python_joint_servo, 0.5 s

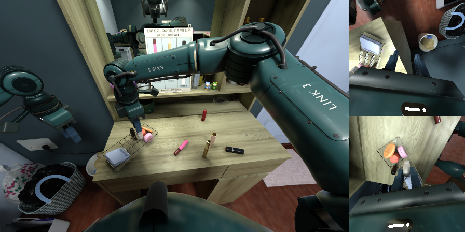R joints 110 -5 -108 75 -65 78 136, 435 95 885, -1 -1 -100, -88 -48 1, 18. L joints 88 68 -80 110 92 -98 11, 417 321 882, 0 0 -100, 52 85 0, 42. Torso joints 275. Base. Head -7 41. Camera 113 -9 1210, 75 -9 -66, -12 -99 0
right.servo_j([1.924, -0.088, -1.882, 1.317, -1.129, 1.360, 2.373])
right.gripper.move(0.018)
left.servo_j([1.528, 1.179, -1.388, 1.928, 1.605, -1.712, 0.197])
left.gripper.move(0.042)
torso.move(0.275)
base.move(0.000, 0.000, 0.000)
head.move(-0.119, 0.720)

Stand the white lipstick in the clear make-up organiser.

right.servo_j([1.905, -0.098, -1.894, 1.316, -1.143, 1.338, 2.373])
right.gripper.move(0.000)
left.servo_j([1.528, 1.180, -1.388, 1.928, 1.606, -1.711, 0.196])
